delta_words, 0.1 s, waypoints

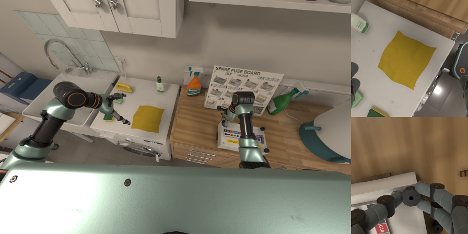R 308 663 335, 0 100 0, 34 0 94, 15, tips 0 -16 145, 12 15 147, -12 16 146. L -259 503 327, 33 88 34, 29 25 -92, 126, tips 0 75 145, 12 -74 147, -12 -74 147. Base. Camera 760, 0 87 49, 100 0 0

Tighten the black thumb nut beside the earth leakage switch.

R up 1 cw 40 close 14t500509497i500493498m500494498 L right 0 tipaway 0 B500500500
